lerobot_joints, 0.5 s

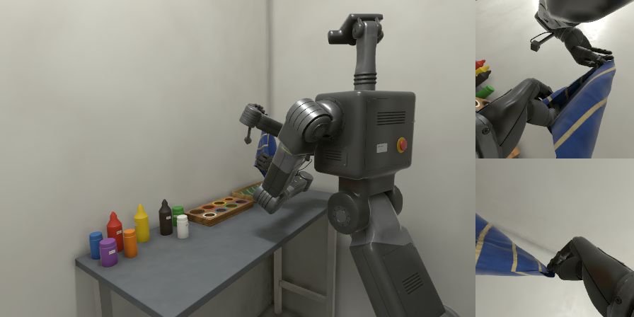R joints 69 -19 -62 73 -50 -116 -19, 514 2 426, 21 -98 -5, 97 20 17, 0, tips 10 50 122, 22 45 124, 0 54 128, -13 47 122, -28 49 110. L joints 35 1 -72 81 -84 -103 159, 497 15 247, 97 -2 23, 8 -90 -42, 0, tips 16 -49 119, 21 -59 124, 4 -56 123, -13 -57 122, -28 -60 109. Torso joints 391. Base. Camera -572 827 448, 84 -53 -16, -54 -84 -3
{"right_j1.pos": 68.6, "right_j2.pos": -18.7, "right_j3.pos": -62.0, "right_j4.pos": 72.5, "right_j5.pos": -49.7, "right_j6.pos": -115.8, "right_j7.pos": -19.4, "right_grip.pos": 0, "right_thumb_x.pos": 10.3, "right_thumb_y.pos": 49.5, "right_thumb_z.pos": 122.1, "right_index_x.pos": 21.6, "right_index_y.pos": 45.1, "right_index_z.pos": 123.9, "right_middle_x.pos": 0.4, "right_middle_y.pos": 53.6, "right_middle_z.pos": 127.6, "right_ring_x.pos": -12.6, "right_ring_y.pos": 46.8, "right_ring_z.pos": 121.8, "right_little_x.pos": -27.8, "right_little_y.pos": 49.1, "right_little_z.pos": 109.7, "left_j1.pos": 34.5, "left_j2.pos": 0.9, "left_j3.pos": -72.0, "left_j4.pos": 80.6, "left_j5.pos": -84.1, "left_j6.pos": -103.0, "left_j7.pos": 159.0, "left_grip.pos": 0, "left_thumb_x.pos": 16.2, "left_thumb_y.pos": -48.7, "left_thumb_z.pos": 118.7, "left_index_x.pos": 21.4, "left_index_y.pos": -58.9, "left_index_z.pos": 124.3, "left_middle_x.pos": 4.0, "left_middle_y.pos": -56.3, "left_middle_z.pos": 122.8, "left_ring_x.pos": -12.6, "left_ring_y.pos": -57.3, "left_ring_z.pos": 121.7, "left_little_x.pos": -27.8, "left_little_y.pos": -59.7, "left_little_z.pos": 109.5, "t1.pos": 391.4, "forward.pos": 0.0, "left.pos": 0.0, "turn_left.pos": 0.0}

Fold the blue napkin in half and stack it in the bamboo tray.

{"right_j1.pos": 68.6, "right_j2.pos": -18.7, "right_j3.pos": -62.0, "right_j4.pos": 72.4, "right_j5.pos": -49.7, "right_j6.pos": -115.8, "right_j7.pos": -19.4, "right_grip.pos": 0, "right_thumb_x.pos": 19.6, "right_thumb_y.pos": 76.2, "right_thumb_z.pos": 106.4, "right_index_x.pos": 18.3, "right_index_y.pos": 29.7, "right_index_z.pos": 115.8, "right_middle_x.pos": 4.8, "right_middle_y.pos": 38.8, "right_middle_z.pos": 120.4, "right_ring_x.pos": -12.5, "right_ring_y.pos": 47.5, "right_ring_z.pos": 121.8, "right_little_x.pos": -27.7, "right_little_y.pos": 49.5, "right_little_z.pos": 109.7, "left_j1.pos": 33.4, "left_j2.pos": 0.4, "left_j3.pos": -71.3, "left_j4.pos": 81.0, "left_j5.pos": -85.5, "left_j6.pos": -102.7, "left_j7.pos": 158.5, "left_grip.pos": 0, "left_thumb_x.pos": 18.2, "left_thumb_y.pos": -64.7, "left_thumb_z.pos": 110.7, "left_index_x.pos": 19.8, "left_index_y.pos": -40.8, "left_index_z.pos": 117.6, "left_middle_x.pos": 4.7, "left_middle_y.pos": -49.7, "left_middle_z.pos": 121.3, "left_ring_x.pos": -12.6, "left_ring_y.pos": -53.9, "left_ring_z.pos": 121.7, "left_little_x.pos": -27.9, "left_little_y.pos": -55.2, "left_little_z.pos": 109.5, "t1.pos": 391.6, "forward.pos": 0.0, "left.pos": 0.1, "turn_left.pos": 0.0}
